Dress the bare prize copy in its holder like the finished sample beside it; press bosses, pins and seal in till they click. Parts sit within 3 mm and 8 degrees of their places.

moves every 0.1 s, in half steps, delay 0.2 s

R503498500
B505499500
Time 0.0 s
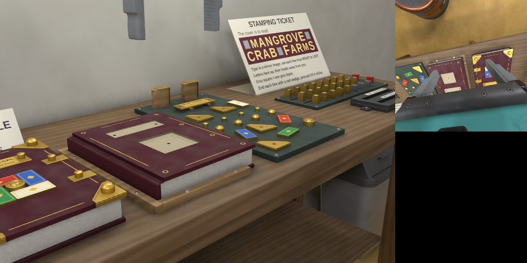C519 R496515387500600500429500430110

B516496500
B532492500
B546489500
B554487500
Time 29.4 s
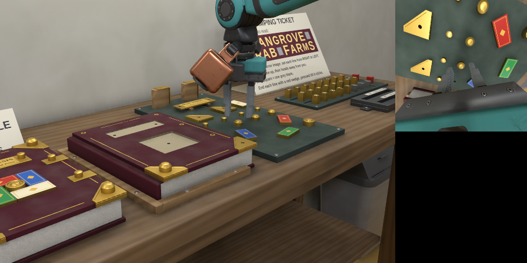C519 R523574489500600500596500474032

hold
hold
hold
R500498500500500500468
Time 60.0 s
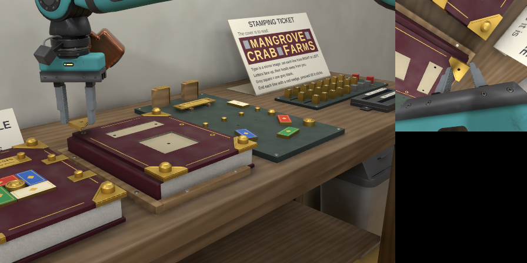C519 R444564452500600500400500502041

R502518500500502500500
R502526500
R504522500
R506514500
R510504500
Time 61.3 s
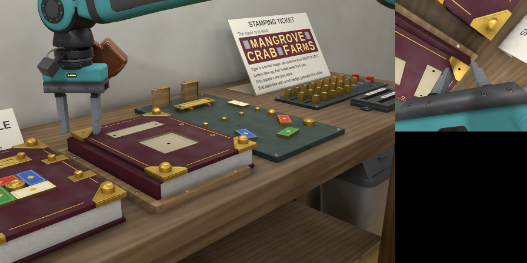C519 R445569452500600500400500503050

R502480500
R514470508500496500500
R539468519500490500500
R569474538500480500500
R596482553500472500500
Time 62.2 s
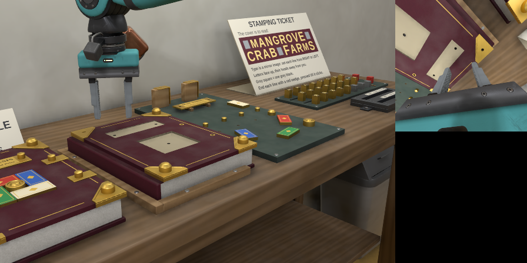C519 R465564464500600500402500482050

R640502577502460500500
R639502579502460501500
R639504578500460500500
R639506577501460498500
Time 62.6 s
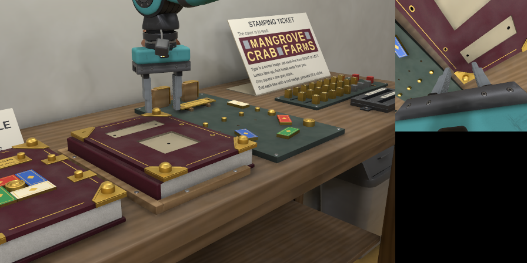C519 R488565477500600500409499459050

R638508576501460498500
R638508577501460498500
R639508577500460500500
R638510577501460498500
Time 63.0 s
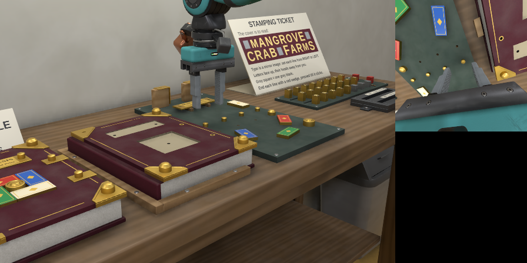C519 R512566491500600500421500438050

R633512573501460499500
R620514567501462499500
R599514554500466500500
R575514540502472499500
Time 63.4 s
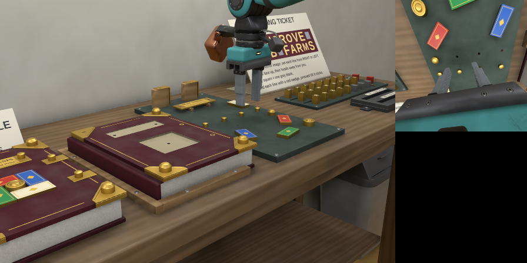C519 R535569504500600500438500421050

R547510525502480499500
R525506513
hold
R502498499
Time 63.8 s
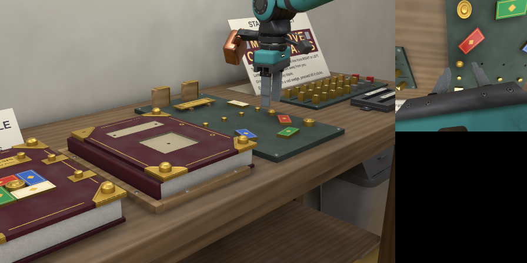C519 R545571510500600500450500414050

hold
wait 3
R498498497
R497498495
hold
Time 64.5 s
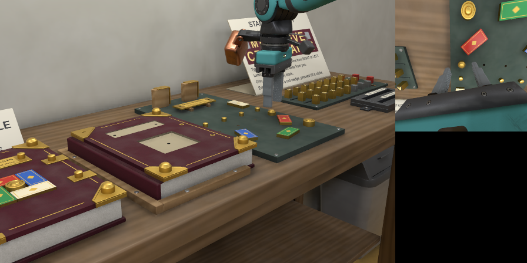C519 R545571510500600500450500414050

hold
hold
R502514499500500500482
R502528499
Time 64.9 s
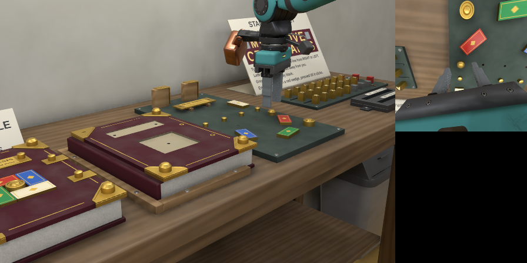C519 R545571510500600500450500414050

R502534499
R502526499
R501512497
R501504497
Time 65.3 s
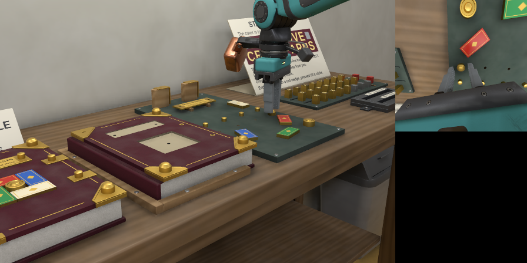C519 R545576510500600500450500414032

hold
hold
R501498497501500502468
hold
hold
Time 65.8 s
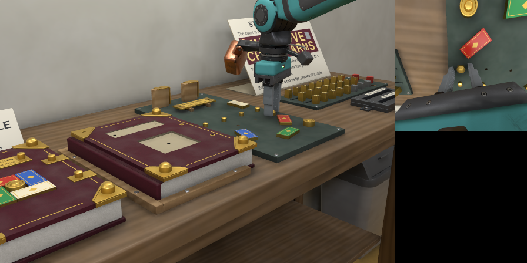C519 R545577510500600500450500414021

R500498500500500500500
R500496500
R500486500
R497474495
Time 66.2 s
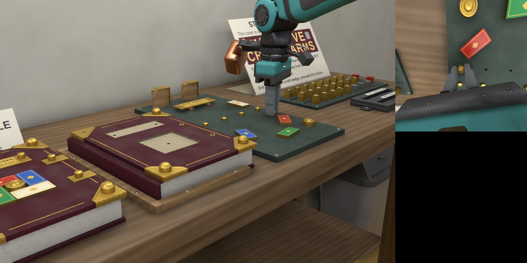C519 R545577510500600500450500414017

R479466484
R454464469
R422464453
R397468440
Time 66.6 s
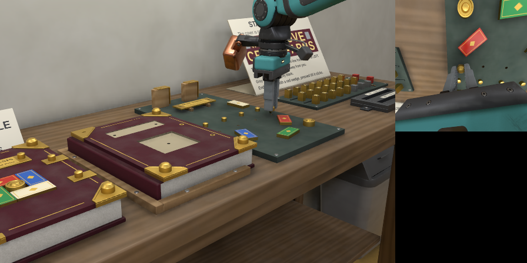C519 R542573508500600500450500414017

R380470429
R370474423
R366476421
R365478419
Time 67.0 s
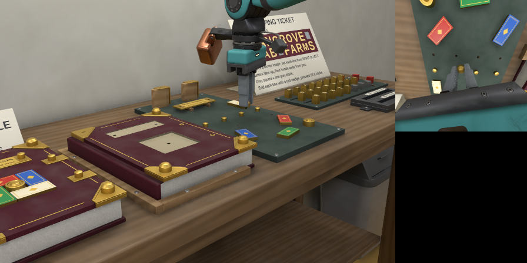C519 R523568497500600501450501414017

R365480419
R365480419
R366482421
R366484421
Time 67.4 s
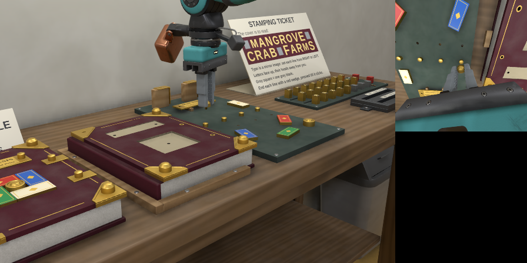C519 R499564483500600501450501414017

R364484422
R363486420
R365488419
R367490422
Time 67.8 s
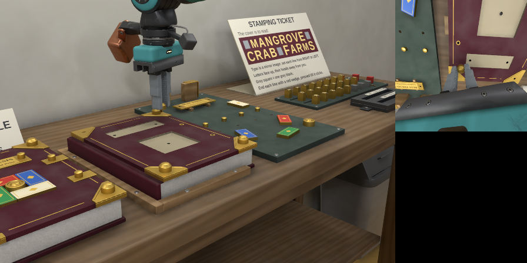C519 R476562470500600500450501414017

R377492428
R391494436
R415498450
R439502463
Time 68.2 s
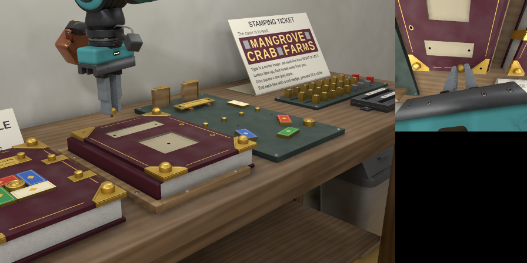C519 R454561457500600500450501414017

R467502480
hold
hold
hold
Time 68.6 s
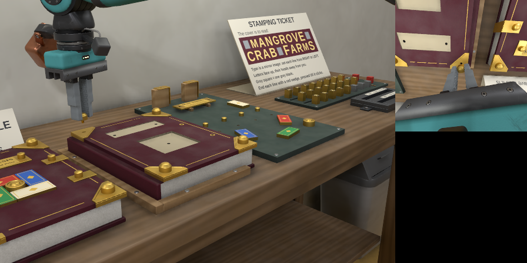C519 R445562452500600500450500414017

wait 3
R505496501
hold
hold
R504496502
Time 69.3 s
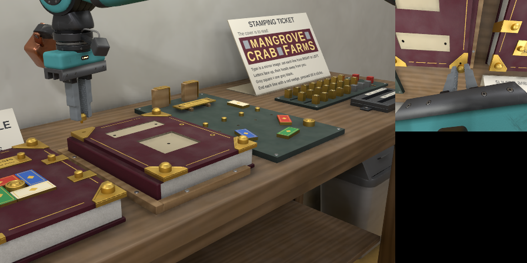C519 R446561452500600500450500414017

hold
R503496501
hold
R502502499
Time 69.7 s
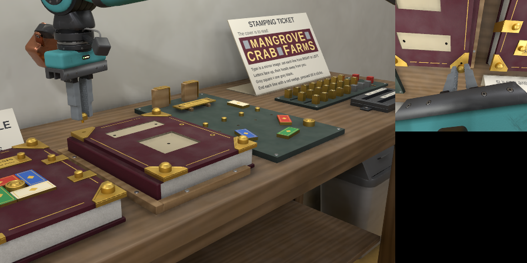C519 R446561452500600500450500414017

R503514501
R503524501
R503526501
R503522501
R503520501
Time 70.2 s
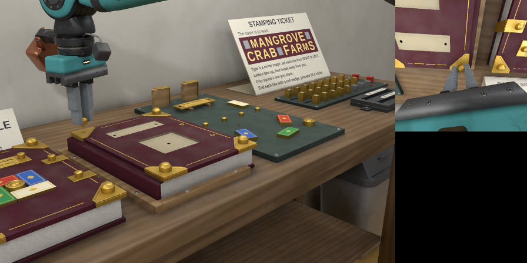C519 R446565452500600500450500414017

R503520501
R504522500
R503520501
hold
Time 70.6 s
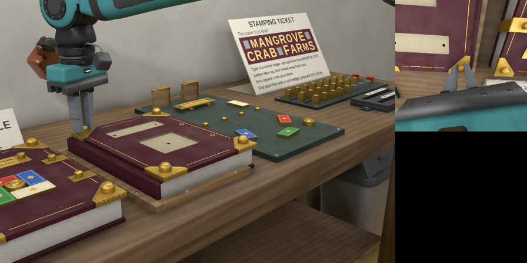C519 R446568452500600500450500414017

R503512501
R503498501
R503492501
hold
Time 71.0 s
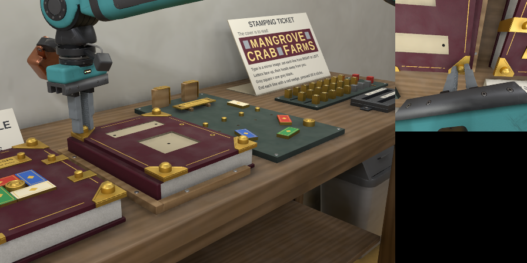C519 R446568452500600500450500414017

hold
hold
R504490500500500500531
hold
hold
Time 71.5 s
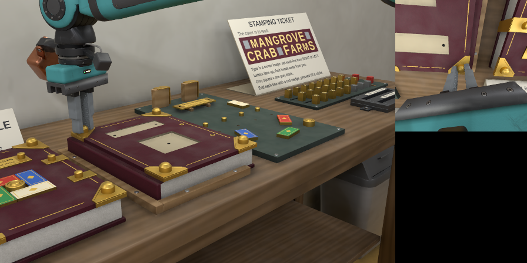C519 R446568452500600500450500414017

hold
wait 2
R502492499
R502480499
R509468511500494500500
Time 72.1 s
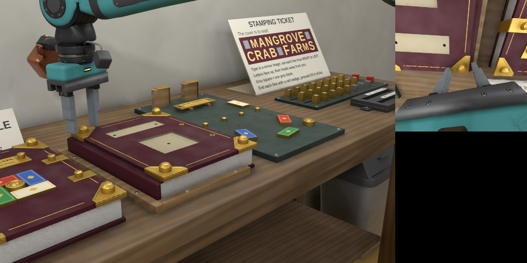C519 R446567452500600500450500414048

R523458531501484502500
R544462560501470502500
R566472589500458500500
R583484613500448500500
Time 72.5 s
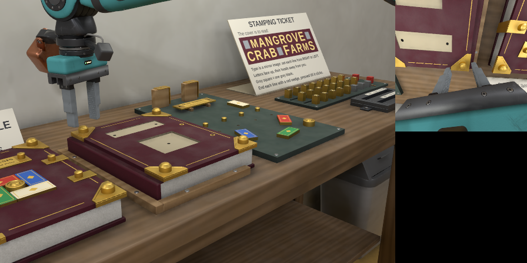C519 R448562455500600500454500411048

R592496627500442500500
R595502632500438500500
R596508633500438500500
R596510634500438500500
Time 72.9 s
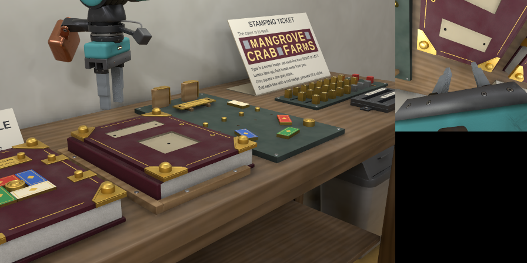C519 R461560474500600500484500401048

R597514634502438500500
R597516635502438500500
R598520634502438498500
R593522628501438498500
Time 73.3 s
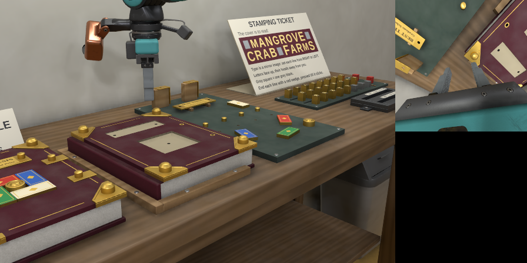C519 R477562498500600500521500402048

R584524614501440498500
R569522593500446500500
R551520570500456500500
R533516546500470500500
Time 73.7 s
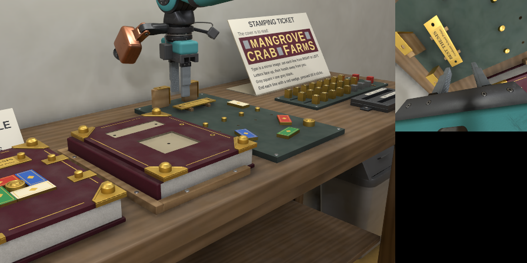C519 R493567519500600500555500417048

hold
hold
hold
hold
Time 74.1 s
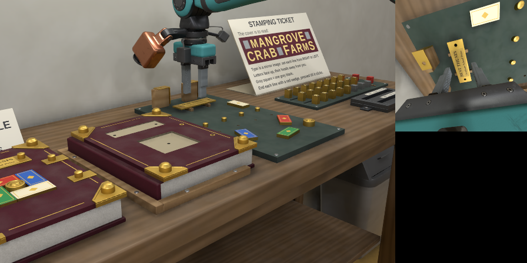C519 R498570527500600499569500427048

hold
hold
hold
R498498496
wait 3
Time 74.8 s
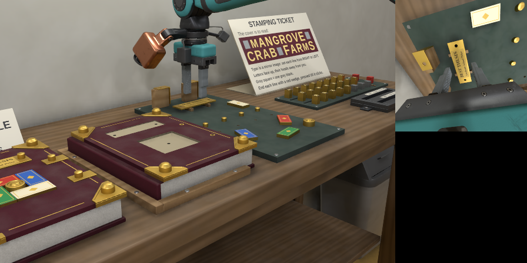C519 R498570527500600500568500427048

hold
R501510499
R501524499
R501530499
R501524499
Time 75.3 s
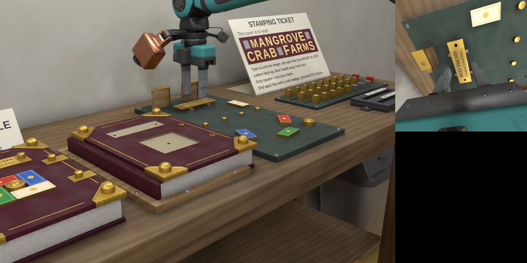C519 R498571527500600500568500427048

R501514499
hold
hold
hold
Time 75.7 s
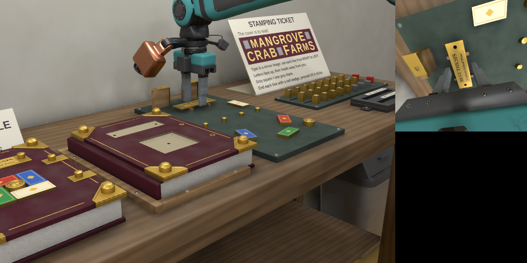C519 R498575527500600500568500427048

R501496499500500500484
hold
hold
hold
R500494497
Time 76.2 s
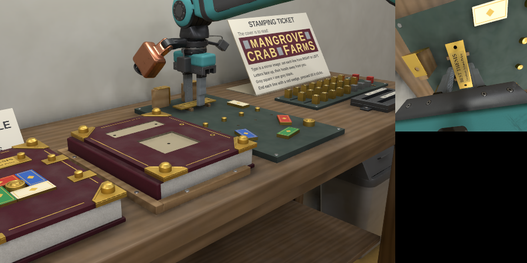C519 R498575527500600500568500427036

R500484497501500501495
R500472494
R495456479
R484448458
R469446422
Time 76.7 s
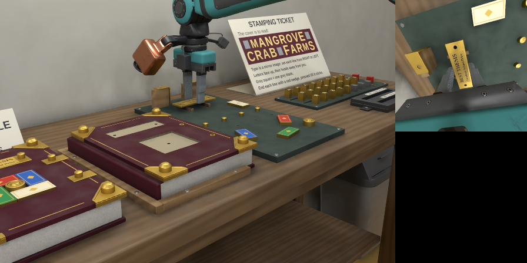C519 R498572526499600500568500427036

R457452394
R447460369
R444466358
R442474352
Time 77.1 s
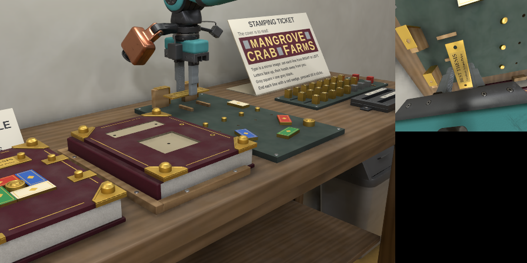C519 R491564510500600501568501427036

R440482350
R440488350
R442494352
R446498362
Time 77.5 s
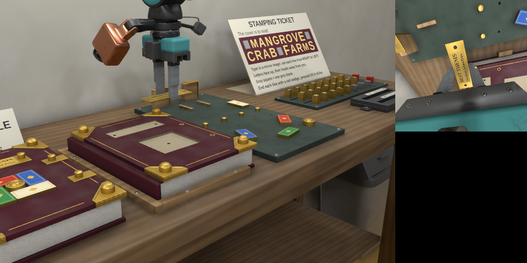C519 R481561485500600501568501427036

R453506378
R463514408
R476520438
R488514466
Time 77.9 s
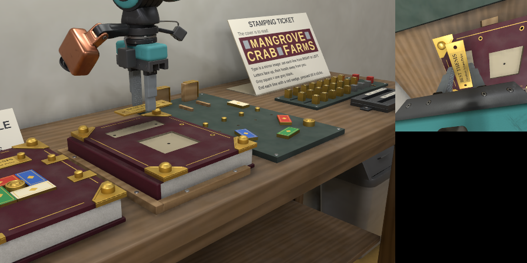C519 R472562463500600501568501427036

hold
hold
hold
hold
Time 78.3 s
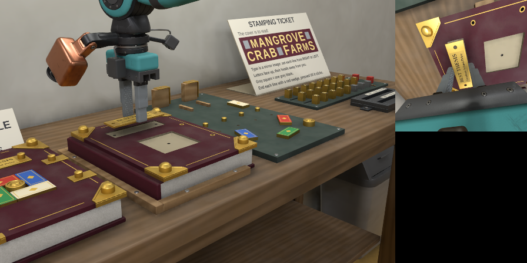C519 R470564459500600500568500427036

hold
R504496501
R506496503
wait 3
R501508501
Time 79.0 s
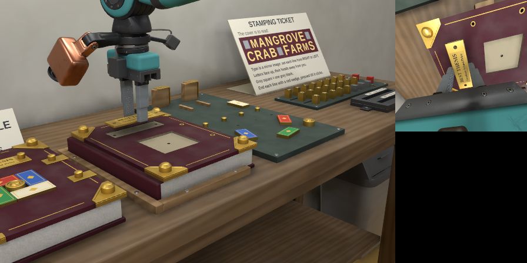C519 R470564459500600500568500427036

R501522501
R501528501
R503522500
R506510497
R507504496
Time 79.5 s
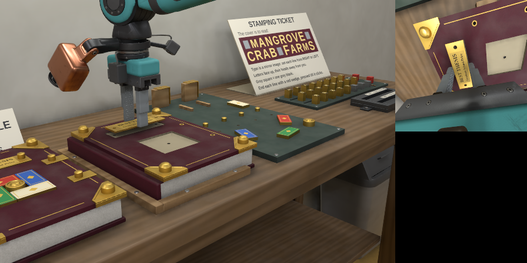C519 R470568459500600500568500427036

R503500494
R498500496
hold
R500498497
